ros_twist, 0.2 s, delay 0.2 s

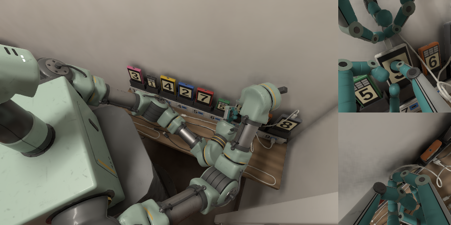R 641 10 1026, 41 38 -83, -55 -62 -56, 13, tips 0 28 100, 7 0 141, -8 -1 141. L 618 1 962, 91 41 7, 39 -90 18, 10, tips 0 -1 147, 16 -10 108, -17 -10 108. Base. Camera 206 -245 1705, 17 45 -88, 90 -44 -5

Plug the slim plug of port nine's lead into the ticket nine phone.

right_twist: {linear: {x: 0.000, y: 0.000, z: 0.000}, angular: {x: 0.00, y: 0.00, z: 0.00}}
right_gripper: {position: 0.021}
right_thumb: {thumb_x: 0.000, thumb_y: 0.000, thumb_z: 0.000}
right_index: {index_x: 0.037, index_y: 0.008, index_z: 0.004}
right_middle: {middle_x: -0.034, middle_y: 0.003, middle_z: -0.001}
left_twist: {linear: {x: 0.000, y: 0.000, z: 0.000}, angular: {x: 0.00, y: 0.00, z: 0.00}}
left_gripper: {position: 0.011}
left_thumb: {thumb_x: 0.000, thumb_y: 0.000, thumb_z: 0.000}
left_index: {index_x: 0.000, index_y: 0.000, index_z: 0.000}
left_middle: {middle_x: 0.000, middle_y: 0.000, middle_z: 0.000}
cmd_vel: {linear: {x: 0.000, y: 0.000}, angular: {z: 0.00}}
